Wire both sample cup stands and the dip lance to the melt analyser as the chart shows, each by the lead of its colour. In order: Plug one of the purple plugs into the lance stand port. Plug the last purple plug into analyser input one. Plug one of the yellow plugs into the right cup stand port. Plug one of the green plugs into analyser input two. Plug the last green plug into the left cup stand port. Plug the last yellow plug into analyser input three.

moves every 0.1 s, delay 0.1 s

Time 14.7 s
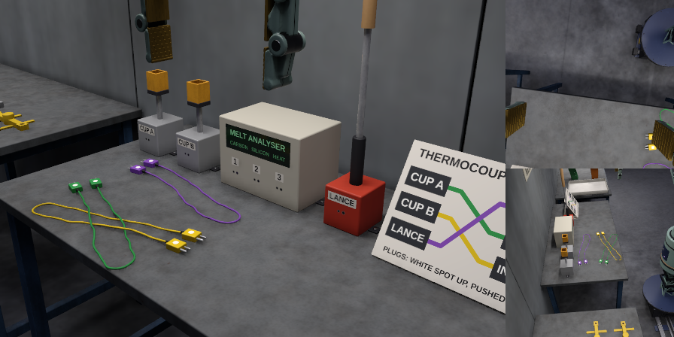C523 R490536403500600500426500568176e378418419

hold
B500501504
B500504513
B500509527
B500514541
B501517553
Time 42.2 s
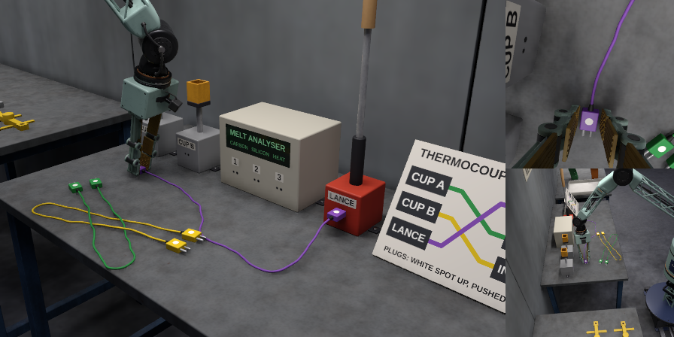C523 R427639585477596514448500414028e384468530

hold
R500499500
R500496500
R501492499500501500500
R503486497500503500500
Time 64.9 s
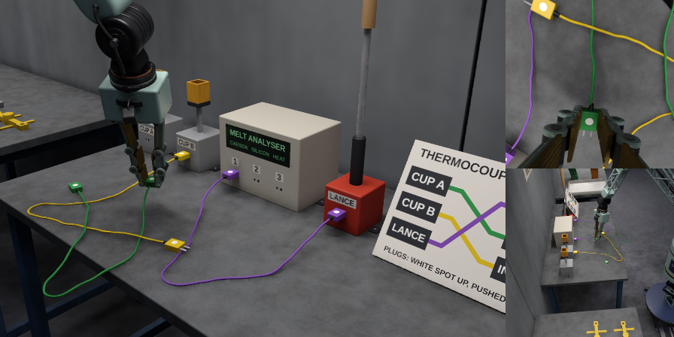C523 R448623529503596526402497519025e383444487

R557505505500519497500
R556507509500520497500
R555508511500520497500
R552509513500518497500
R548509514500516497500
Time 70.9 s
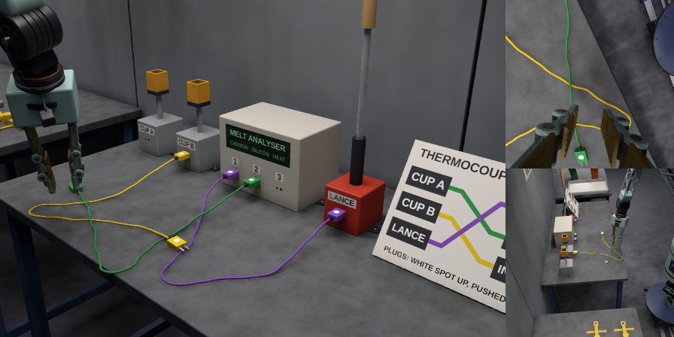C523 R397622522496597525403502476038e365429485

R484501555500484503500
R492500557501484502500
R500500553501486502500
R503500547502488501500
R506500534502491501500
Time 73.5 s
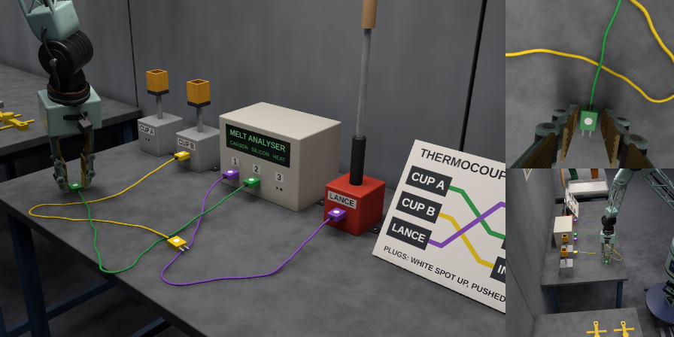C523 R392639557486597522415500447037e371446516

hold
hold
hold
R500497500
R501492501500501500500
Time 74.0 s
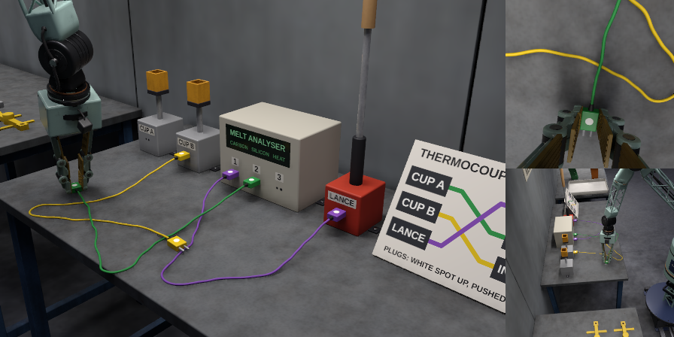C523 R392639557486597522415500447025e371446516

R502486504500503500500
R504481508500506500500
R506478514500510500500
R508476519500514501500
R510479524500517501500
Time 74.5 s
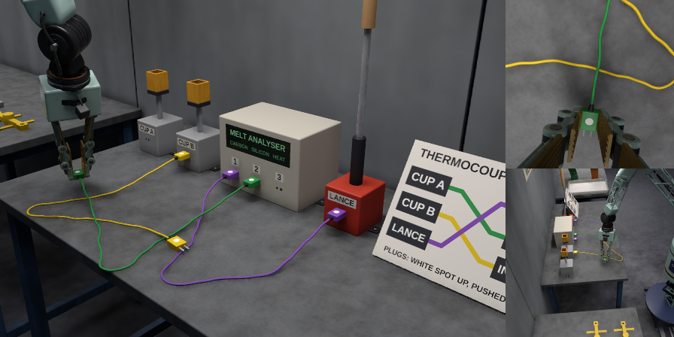C523 R395630561489597523410500457025e366441515

R512483526501518500500
R512488526501518499500
R512491526501519499500
R512495527501519499500
R512498526501519499500
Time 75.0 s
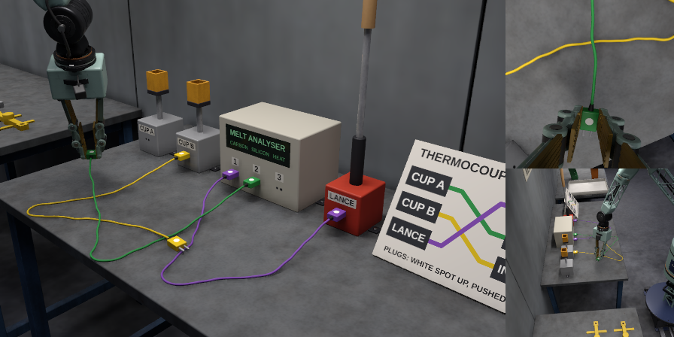C523 R400624574496597525401499489025e360438517

R512499526501519499500
R512499526501519499500
R512499526501519499500
R511500526501519499500
R512501526501519499500
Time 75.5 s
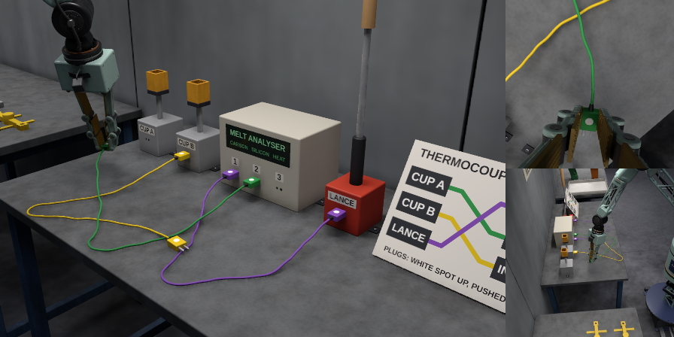C523 R406623587505597525403499523025e357440525

R511502526500518499500
R511504525500518499500
R510506524501517499500
R511507522501516499500
R511509522501516499500
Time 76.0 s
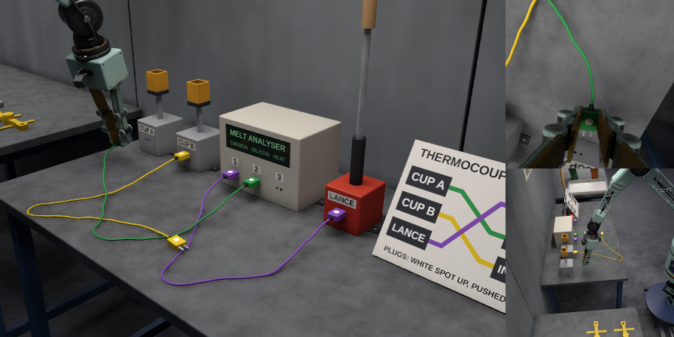C523 R412625600513597522415499552025e355445534

R510510521500514499500
R509509517500510499500
R507506512501506499500
R504503506
R502502503
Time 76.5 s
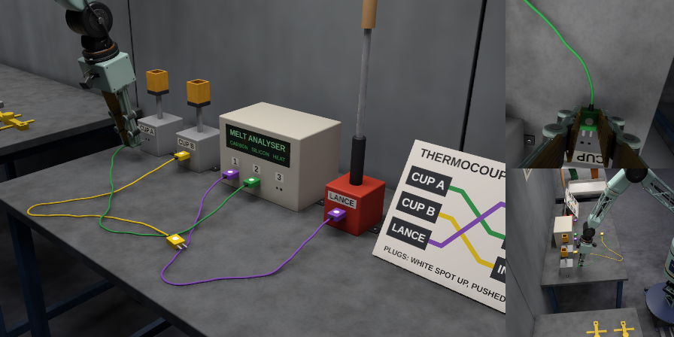C523 R417629609517597519426500567025e356451542

hold
hold
hold
R503500502
R505500505
R507500507
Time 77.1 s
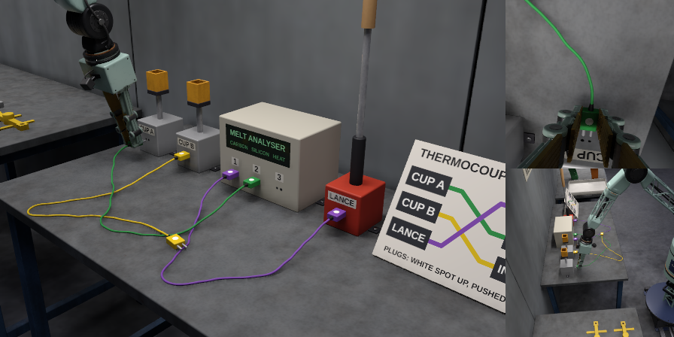C523 R418630610517596520426499567025e357452542

R507500508
R507500508500500499500
R507500508
R509500510
R508500509
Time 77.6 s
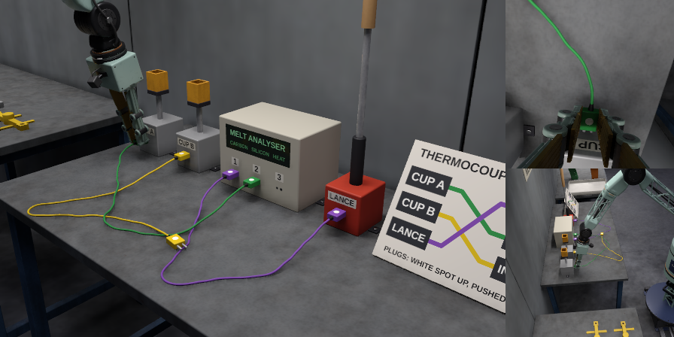C523 R421630613517597519426500567025e358454544

R508500508
R505500505
R502500501
R499500499
R499500498
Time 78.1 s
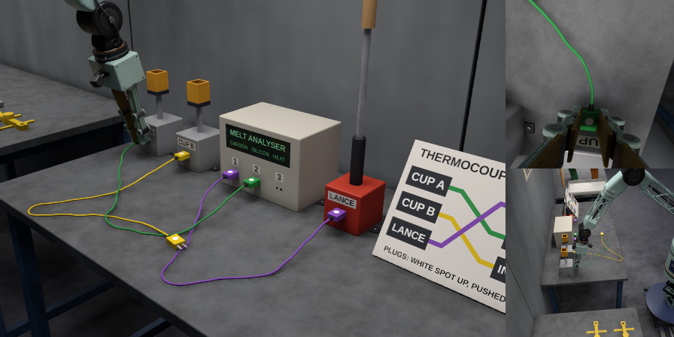C523 R422630614518597519426500567025e358455544

hold
hold
R500499500
R501500501500501500513
hold
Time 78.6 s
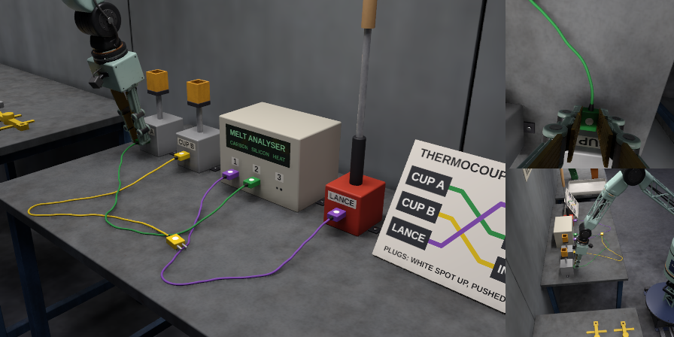C523 R422630614518596519426500567025e358455544

hold
hold
R500500500
hold
hold
R499497499
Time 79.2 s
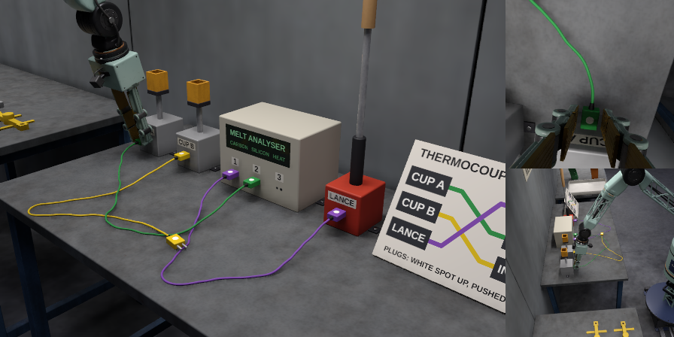C523 R422630614518597519427500568038e358455544

R498494497
R496489492500502500500
R494487485500504500500
R491487473500508500500
R489489461500513500500
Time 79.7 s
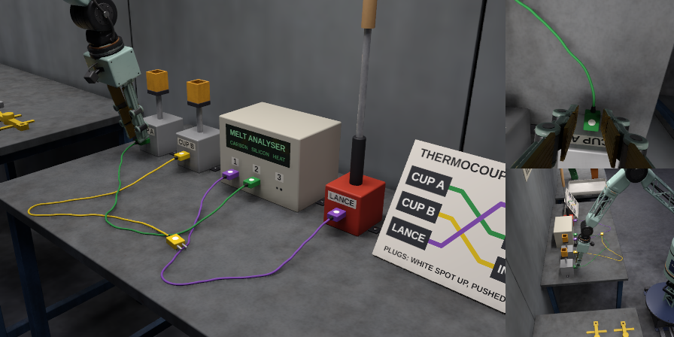C523 R420625610519596519429500571038e356451541

R488493452499516500500
R488495447499518501500
R490498445499519501500
R492499443498520501500
R494499443498520501500
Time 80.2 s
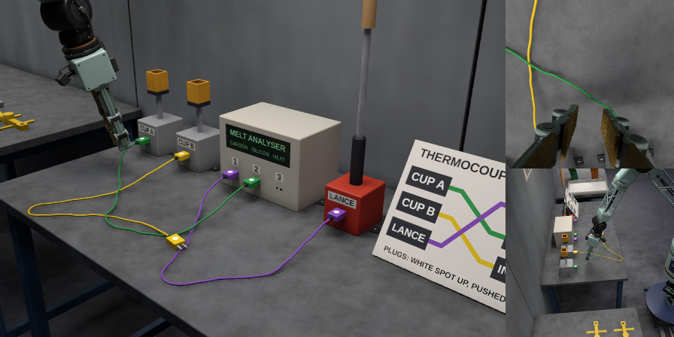C523 R414622584524596515454498589038e352440530

R496499443498520501500
R497499441497520500500
R499500441497520500500
R502501441497520500500
R505501440498520501500
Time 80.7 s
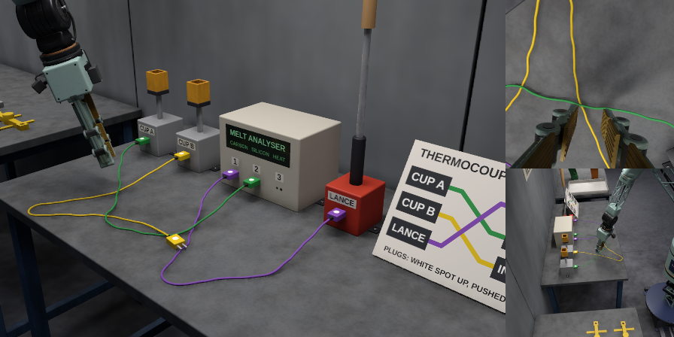C523 R413621555526596506487498599038e352433519

R508501442498520501500
R512500443497521500500
R517502444497521500500
R522502446497520500500
R527501448498520500500
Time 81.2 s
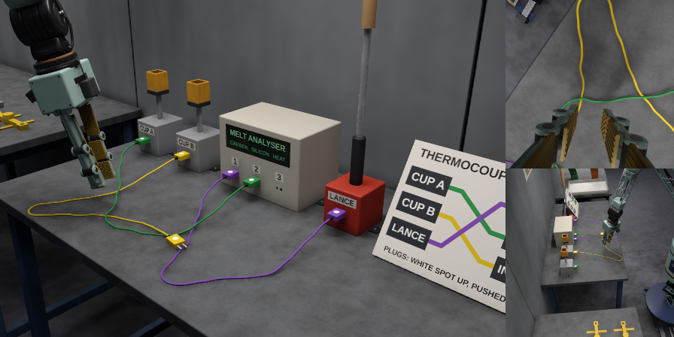C523 R419622525525597496522498597038e358431506

R532500453498520500500
R539499457498520500500
R544499462498520500500
R548499468498520499500
R551500474498520499500
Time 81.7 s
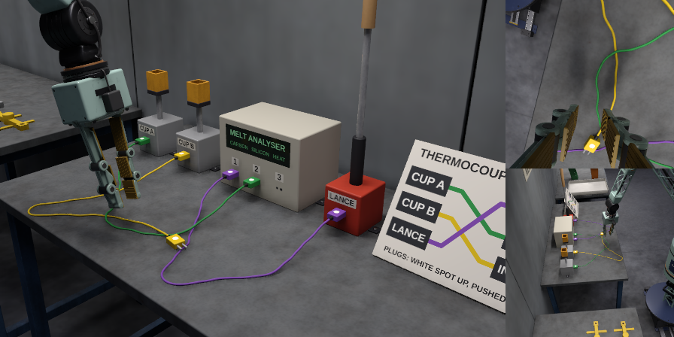C523 R437622503521597488555499584038e369434493

R549500482498518499500
R544499488498515498500
R533499494498511498500
R522500498498507498500
R512500500
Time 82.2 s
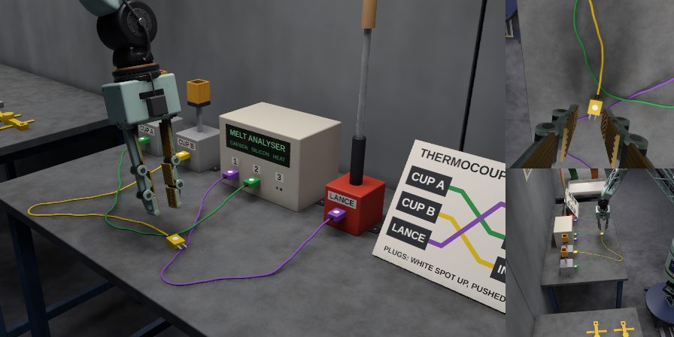C523 R458622496515597481575501566038e380442489

R505499500499501498500
hold
hold
R501509500500500499500
R501519499500501499500
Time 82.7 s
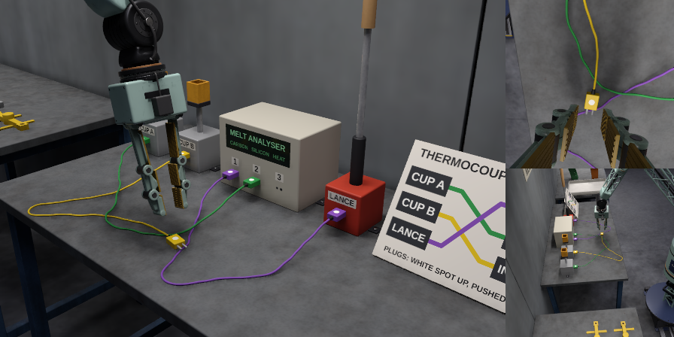C523 R460622496517597480576500564038e382444490

R502529499
R501531499500501500500
R501528499500501500500
R501522499
R499513500
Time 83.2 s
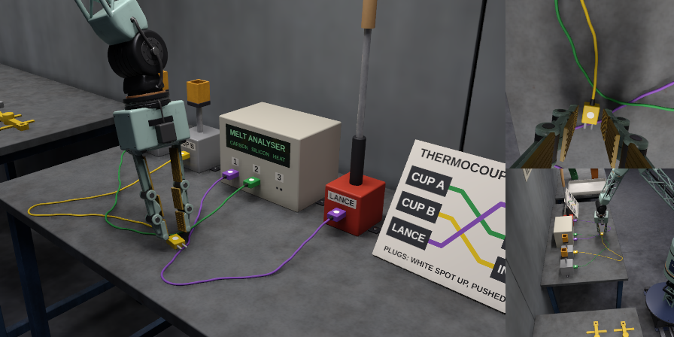C523 R460636495516597479578501563038e389452492

R500509500
hold
R500502500
hold
R500500500500500499462
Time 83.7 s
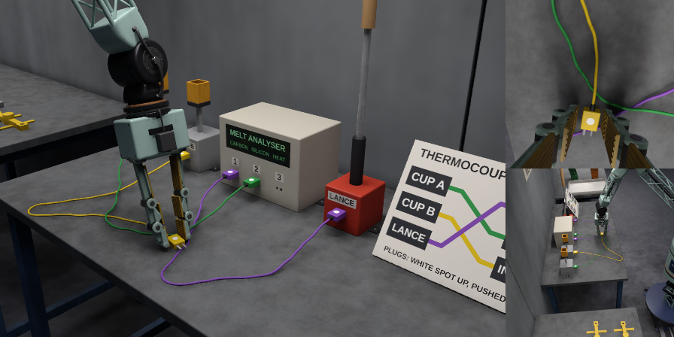C523 R460639495516597480578500563038e392455493

hold
R500500500500500500500
hold
hold
hold
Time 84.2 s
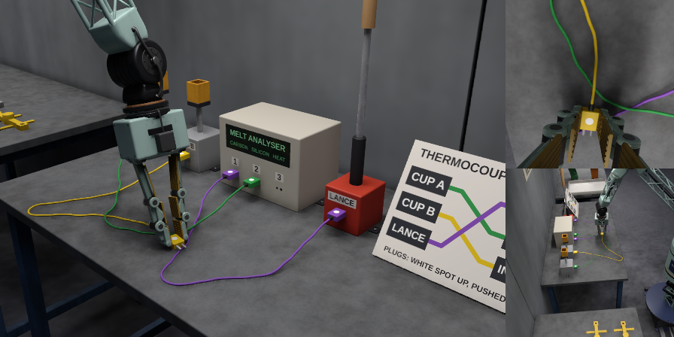C523 R460639495517596480578500563025e392455493

R500499500
R500496500
R501491500500499500500
R503485502500496500500
R507479504500493500500
R511475508500488500500
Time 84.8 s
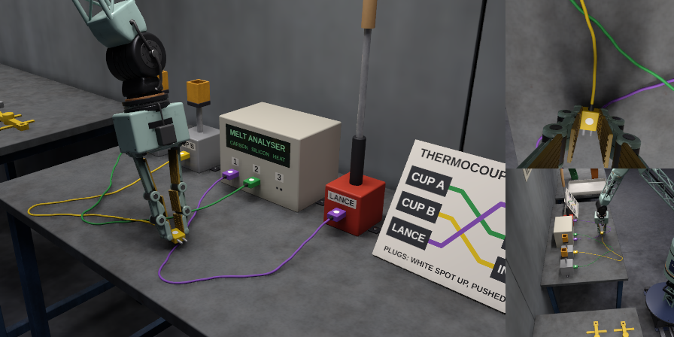C523 R461635496518596480575500566025e390453493

R515475510500484501500
R518479511500482500500
R519484511500481500500
R519491512501480500500
R519494512501479499500
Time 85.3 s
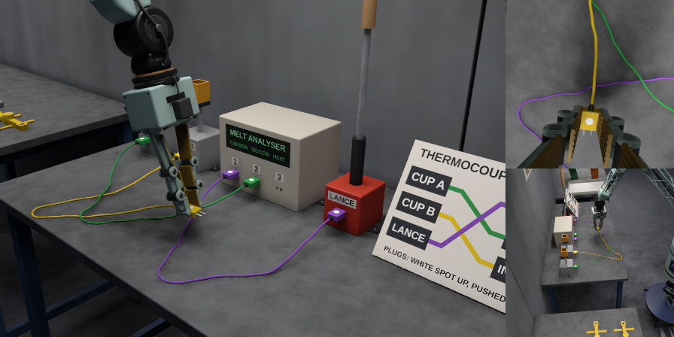C523 R469624501522597486552501585025e385447491

R520497512501479499500
R519499512501480499500
R519500512501480499500
R519500512501480499500
R518499512501480499500
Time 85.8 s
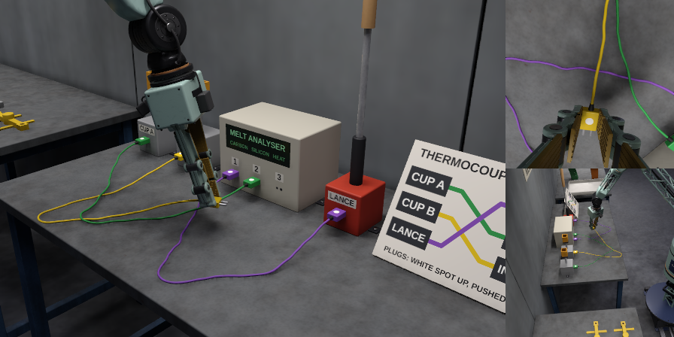C523 R479623507525597495518501598025e387449489

R519499512501480500500
R519500512501479500500
R519501512501479499500
R518501512502480499500
R518500512502480499500
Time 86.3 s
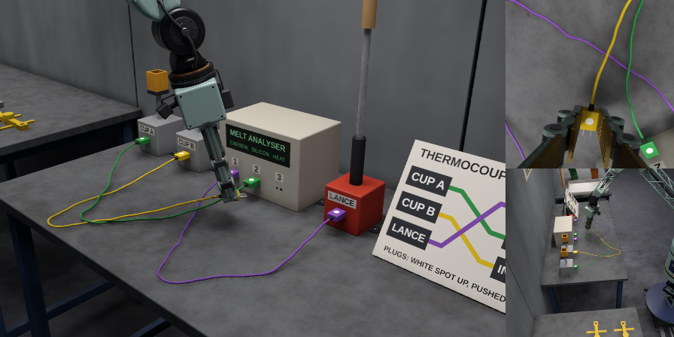C523 R489623514525597504481501598025e392453488

R519501512501480500500
R519502512501479500500
R519504512501479499500
R519506512502480499500
R518510512502481499500
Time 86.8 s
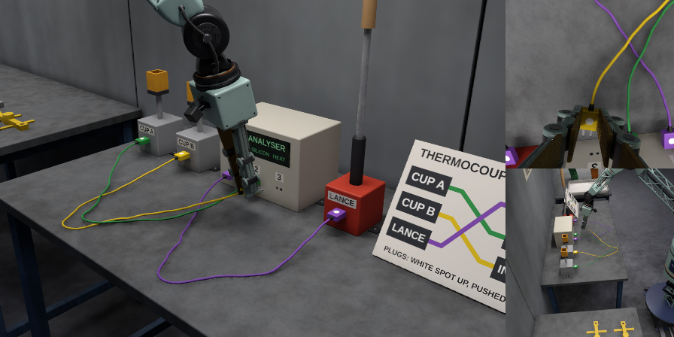C523 R499624520521597513447500585025e398459486

R518511512501482499500
R515510511501486499500
R512509510501490499500
R508507507
R505504504501498499500
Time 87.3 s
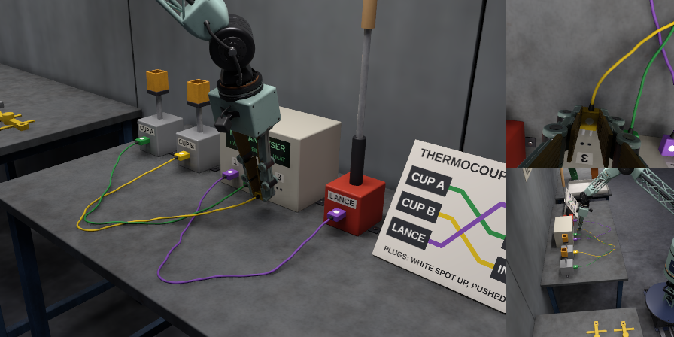C523 R506629525517597519427500568025e405470487

R502500502
hold
hold
R500500500
hold
R502500502501500498500
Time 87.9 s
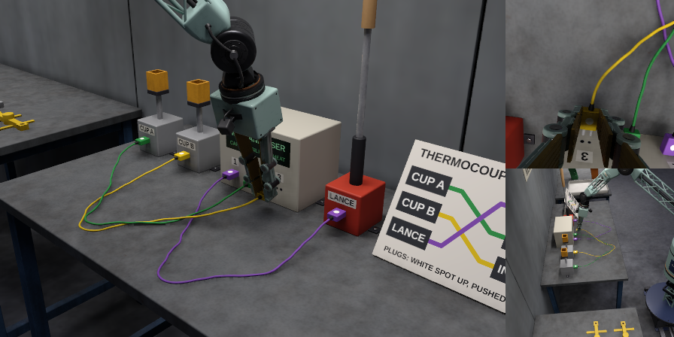C523 R507630526518596520426500568025e406471487

R503500503503500497500
R504500504
R504500503
R505500505
R506500506
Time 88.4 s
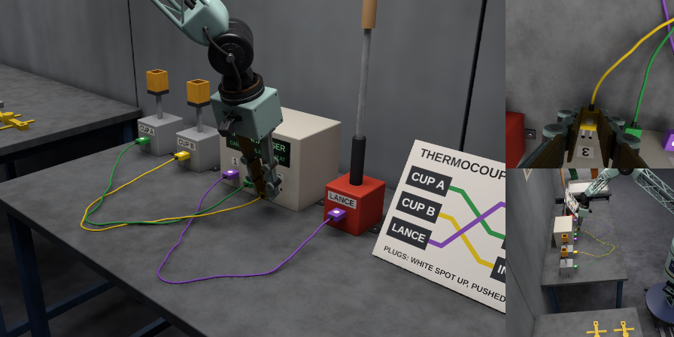C523 R509630528520595522427500568025e406471487

R506500508
R508501509
R511501512
R514502515
R515502515
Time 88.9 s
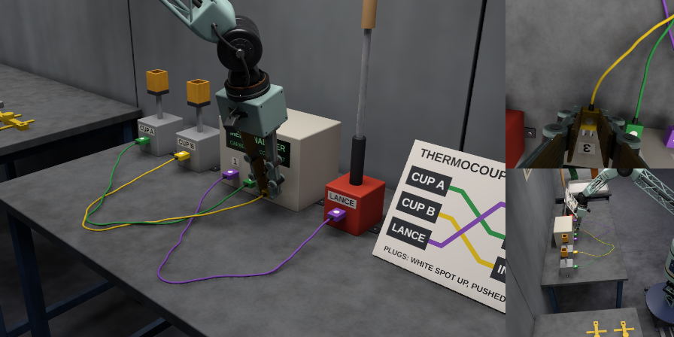C523 R510629529517596520426499568025e407473488

R511501513
R503502504
R496502496
hold
hold
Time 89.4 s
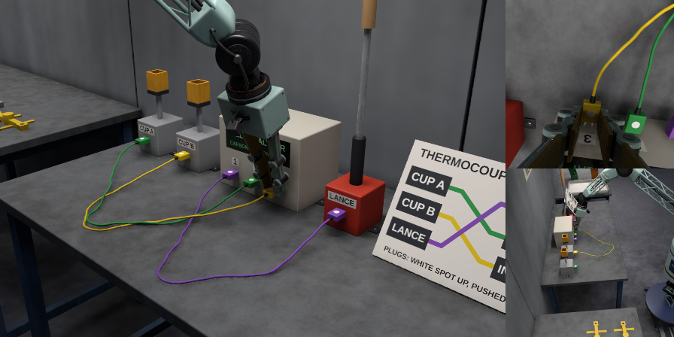C523 R512630532522595524426500568025e407473488

hold
hold
R500500499
R499500499
R497500497
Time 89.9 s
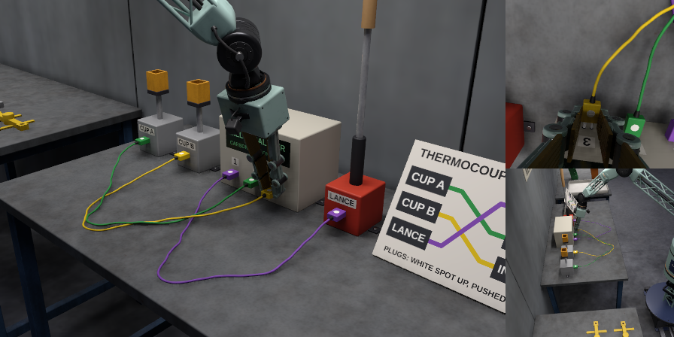C523 R512630531520596522426500568025e407473489

R495501495
R493507492
R492514491
R493520492
R495518495
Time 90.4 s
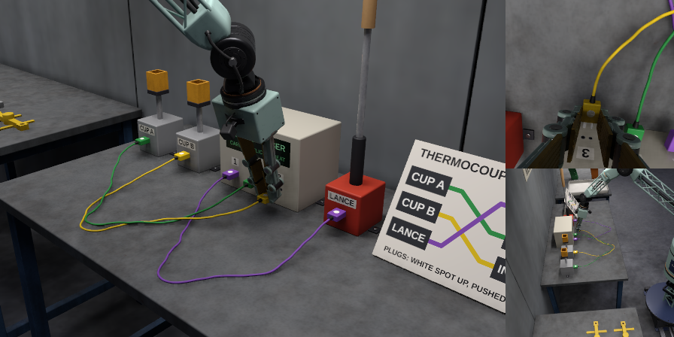C523 R509633528520595522426500568025e407473487

R497514498
R499509500499500500510
R500504500500500500508
hold
hold
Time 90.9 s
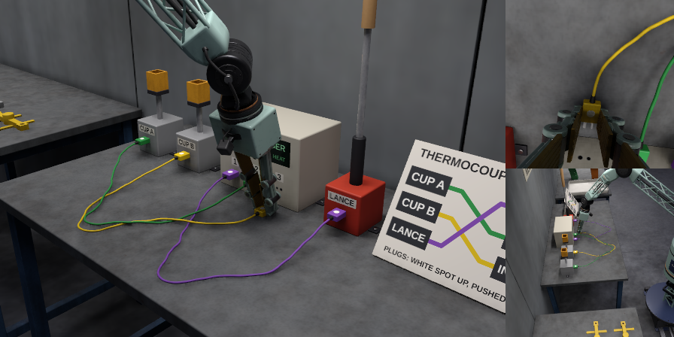C523 R508639527520595522426500568025e409476487

R499500500499500500500
R496500496498500501500
R493500493497500503500
R495500494
hold
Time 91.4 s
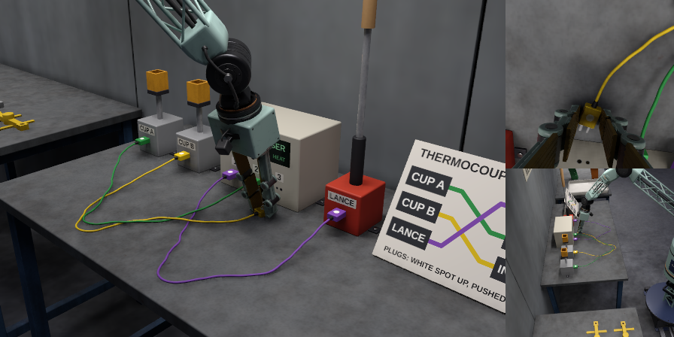C523 R506639525519596520426500568033e409475487

hold
hold
hold
hold
R498501499500508500500
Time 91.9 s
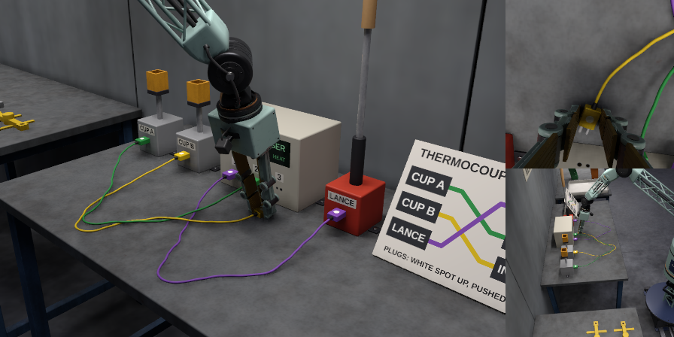C523 R506639525518596519426500568033e409475487

R496501498500514500467
R497500499500511500500
hold
hold
hold
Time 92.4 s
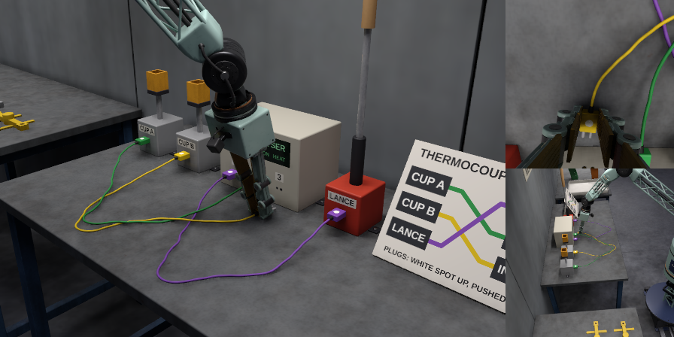C523 R505639524520596517436499577025e408474488

hold
hold
R500497500
R500493500
R501486501500497500500
R503482502500493500500
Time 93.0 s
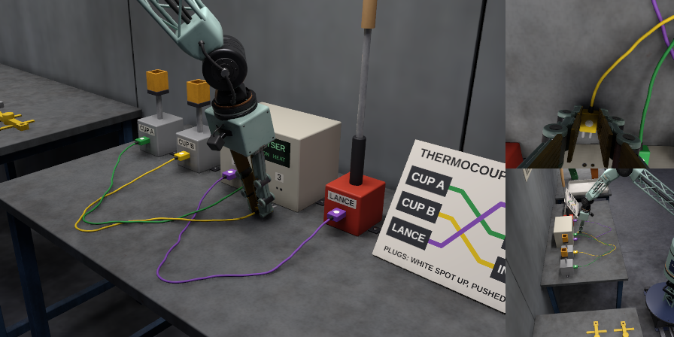C523 R505637524520596517436500577025e407473488

R504482503500491500500
R505485504500492500500
R505490504500494500500
R503495503
hold
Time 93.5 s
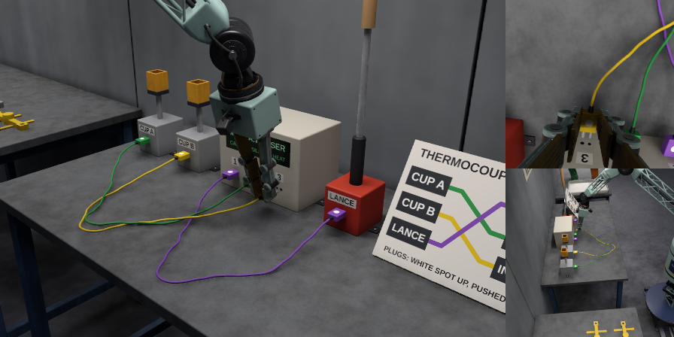C523 R507630526518597519427500568025e406471487

hold
R500499500
hold
hold
hold
R502500501
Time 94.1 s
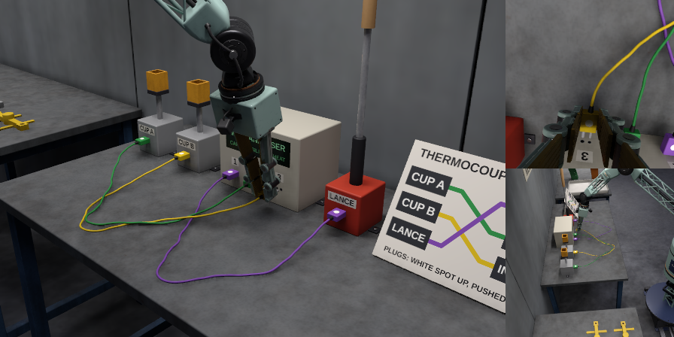C523 R507630526518596519427500568025e406471487

R503500503
R505500505
R506500507
R507500508
R508500508
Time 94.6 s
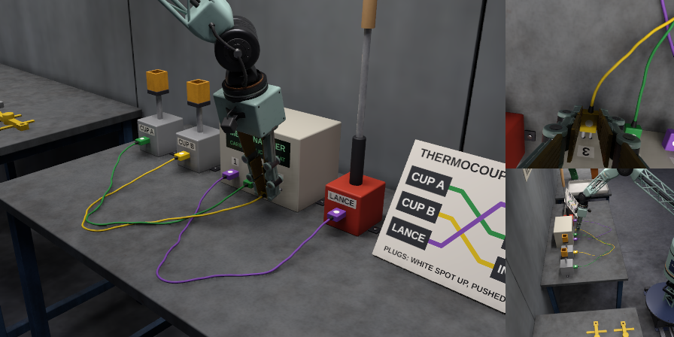C523 R509630528518597519427500568025e407472488

R509499508
R509500508501500498500
R508500507
hold
R502499500
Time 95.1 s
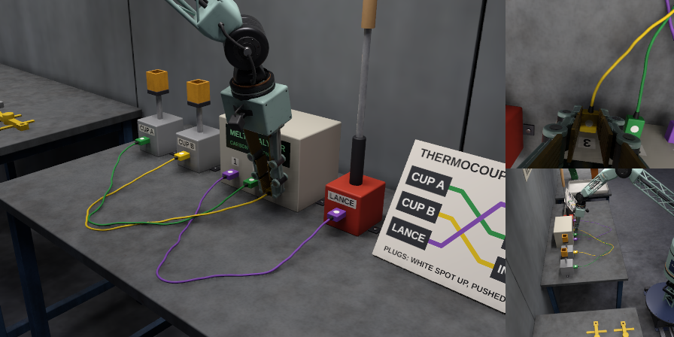C523 R512630531517597519426500568025e408475490

R499499498
R499499498
hold
hold
R500499500
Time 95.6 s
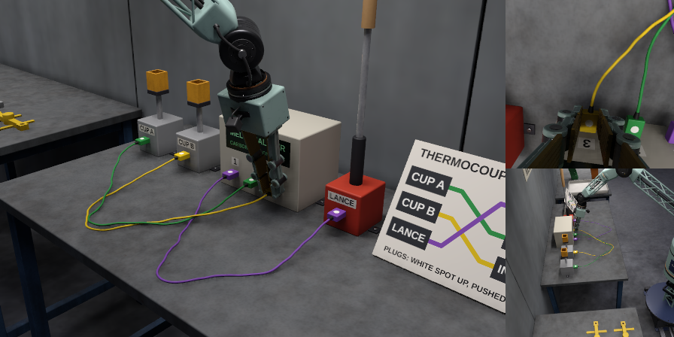C523 R511630531518596519427500568025e408474490

R501499501500499500513
hold
R501499500499500500500
hold
R500500500
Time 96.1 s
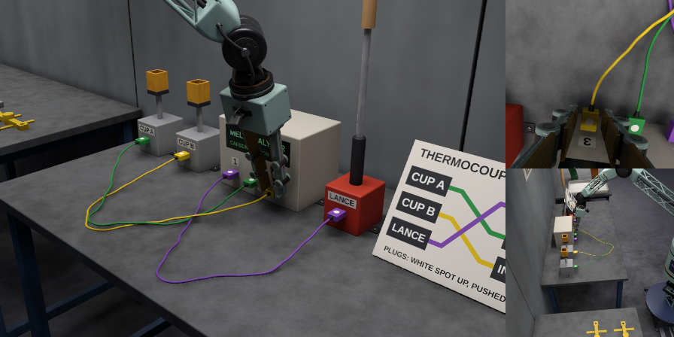C523 R512630531518596520426500567038e408475489

R499497500
R498493499500500500504
R494486498
R490479498500500500515
R482469500
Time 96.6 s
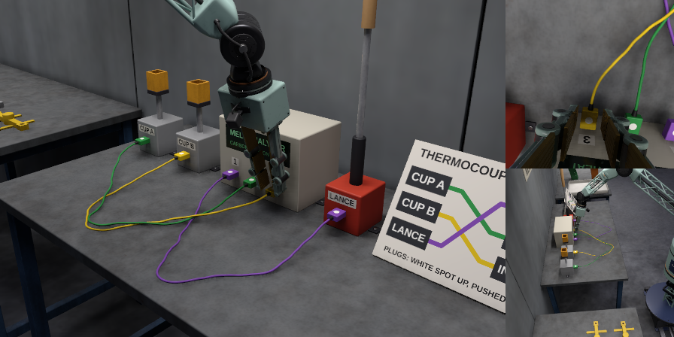C523 R511627531518596520426500568038e406472489

R475463502500500501521
R469459505
R467457506499500501523
R465457508
R465456508500500502518
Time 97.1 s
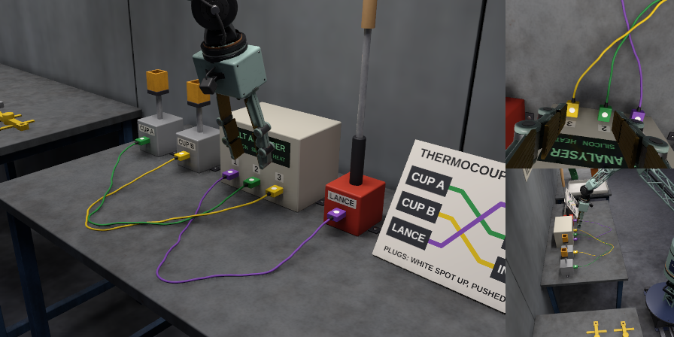C523 R498608532519596520427501568078e393454488

R468461506
R473467505499499502506
R481477504499499502500
R488486503
R495494501
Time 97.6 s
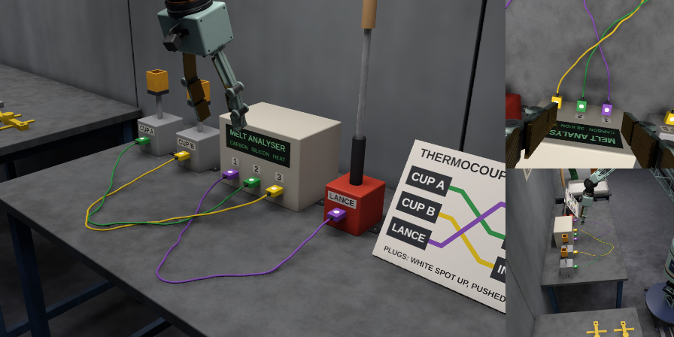C523 R483590535520596520426501568100e376438487

hold
hold
hold
hold
hold
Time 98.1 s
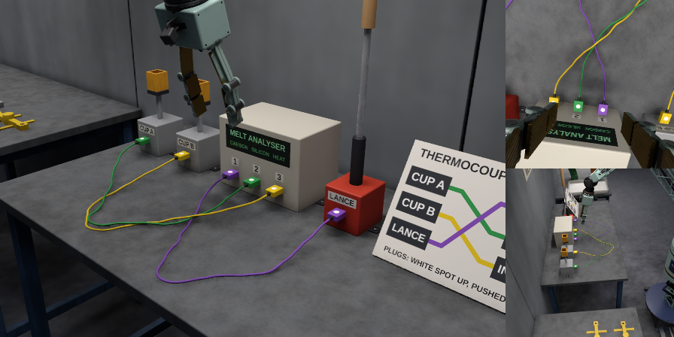C523 R482588535518596519426500568100e376437487

hold
hold
hold
hold
hold
